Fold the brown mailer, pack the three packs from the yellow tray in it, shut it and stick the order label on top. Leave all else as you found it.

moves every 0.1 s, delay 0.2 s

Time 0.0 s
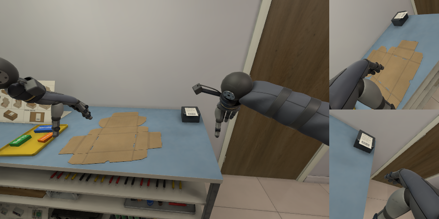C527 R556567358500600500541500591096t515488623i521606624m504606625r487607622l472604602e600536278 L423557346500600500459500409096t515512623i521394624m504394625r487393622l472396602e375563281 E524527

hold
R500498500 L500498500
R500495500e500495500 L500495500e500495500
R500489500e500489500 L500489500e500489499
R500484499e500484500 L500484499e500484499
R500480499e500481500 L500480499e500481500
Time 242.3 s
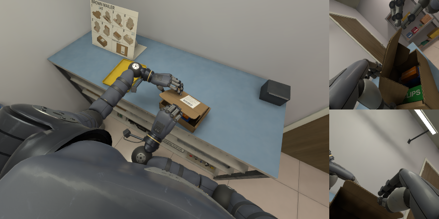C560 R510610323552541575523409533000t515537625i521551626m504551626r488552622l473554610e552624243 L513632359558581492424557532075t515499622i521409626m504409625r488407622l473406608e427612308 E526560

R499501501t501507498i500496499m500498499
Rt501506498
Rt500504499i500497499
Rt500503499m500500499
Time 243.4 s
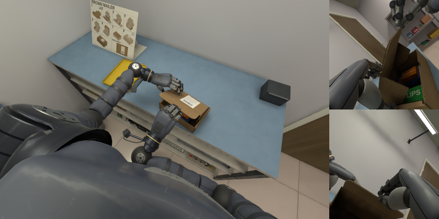C560 R510611323552541575523409533000t515541624i521551626m504550625r488551622l473553609e552624243 L513632359558581492424557532075t515499622i521409626m504409625r488407622l473406608e427612308 E526560

R501509501
R499512499
R498514499t501509497i499494498m500499500
R499516500i499492497m500497500r500495500l500496500
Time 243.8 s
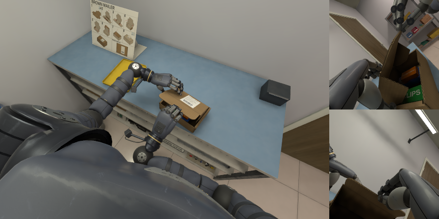C560 R511613323552540575523409533000t515541625i522551626m504549625r488551622l473553609e552624242 L513632359558581492424557532075t515498622i521409626m504409625r488407622l473406608e427612308 E526560

R500516501t501507498i499493498
R501517502t501506498
R502517503
R503516504i499494498m500498499
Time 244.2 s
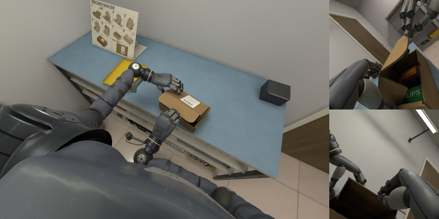C560 R510620323552540575523408533000t515541624i521550626m504548625r488547622l472550610e552624241 L513632359558581492424557532075t515499622i521409626m504409625r488407622l473406608e427612308 E526560

R504515505t501508497
R505515507
R506514509
R508512510
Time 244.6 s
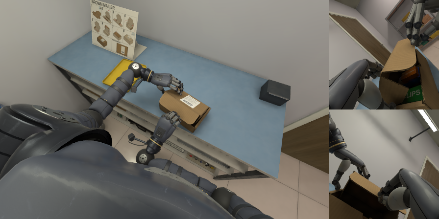C560 R512626324552540575523408533000t514540625i521549625m504547625r488547622l473549609e552624240 L513632359558581492424557532075t515498622i521409626m504409625r488407622l473406608e428612308 E526560

R509510511499500501500t501507498i500499499m500502500r500504500l500504500
R509505512497500503500t501508498i500498499m500502500
R510500513494500505500t501509497
R509495512490499506500i499497499m500501500e508499504
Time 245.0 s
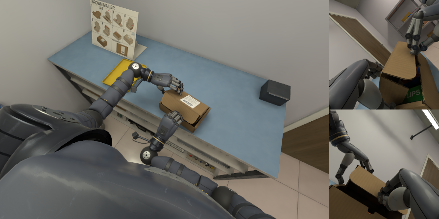C560 R515631328552542575524409534000t514540624i521549625m504547624r488548622l473551609e552624241 L513632359558581492424557532075t515498622i521409626m504409625r488407622l473406608e428612308 E526560

R509493511489499507500e510498508 Li500499500
R507493509490500507500t502514495i499492497m500497500r500497500l500496500e509497510
R505494507492501505500t503515495i500495498m500498500r500501500l500499500e506497509
R503496504496500503500t503515494i500494497m500498499e503498506 Li500501500
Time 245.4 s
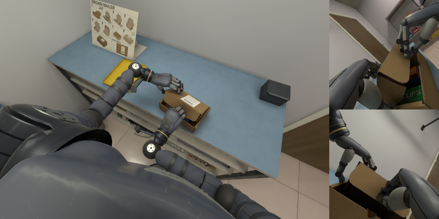C560 R518629332547556568532417546000t514540624i520548625m504549624r488550622l473553609e555624243 L513632359558581492424557532076t515499622i521408626m504409625r488407622l473406608e428612308 E526560

Rt502511497i500497499m500500499l500502500 Li501501499
R501500502500500500500t502509497i499498499m500501500 Li501502499
Rt503511497i499497499m501500500
Rt502509497i499498499
hold
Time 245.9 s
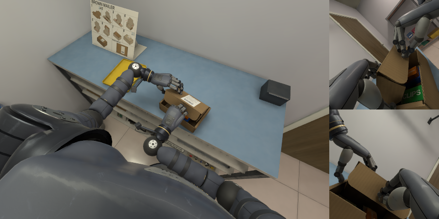C560 R518628333544562565535421551000t513541624i521547625m504548624r488551622l473553610e557623245 L513632359558581492424557532076t515499622i521407625m504409625r488407622l473406608e427612308 E526560

Rt502503499i500501500m500501500 Li501502501
Ri501502500
Rt501503498
Li501503501
R500503501
R499508500t501505499
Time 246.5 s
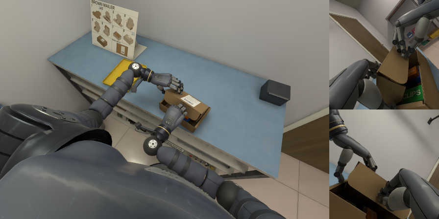C560 R519628333545562565535421551000t514539624i521547625m504549624r488551622l473553610e557623246 L513632359558581492424557532076t515499622i521408625m504409625r488407622l473406608e427612308 E526560

R498513499
R498515499 Li500500499
R499514499
R499513500t501504498 Li499498500
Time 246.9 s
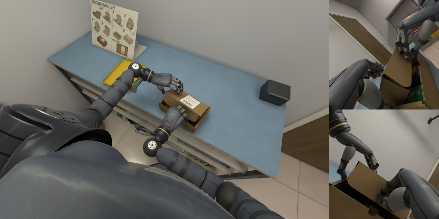C560 R518632332545561565535421550000t514539624i521547625m504548624r488551622l473553610e556623245 L513632359558581492424557532074t515499622i522410626m504409625r488407622l473406608e428612308 E526560

R500514501
R500513501
R500510502i501503500
R500505502
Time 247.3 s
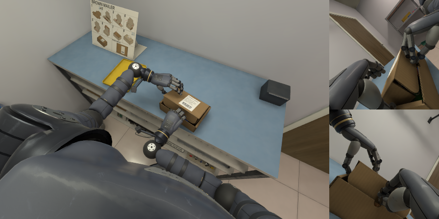C560 R517637331545561565535421550000t514539624i521548625m504548624r488551622l473553610e555624244 L513632359558581492424557532075t514499622i521408626m504409625r488407622l473406608e428612308 E526560

hold
hold
R498500498
R496499494
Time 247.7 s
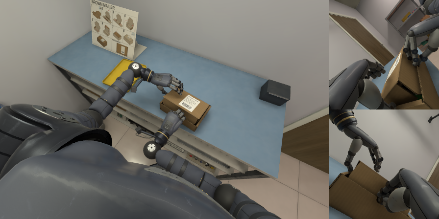C560 R517638331545561565535421550000t514539624i522547625m504548624r488551622l473553610e555624243 L513632359558581492424557532075t515499622i521408626m504409625r488407622l473406608e427612308 E526560

R496496489t500503499
R498492485
R501488480
R505485479e511502490 L500505500
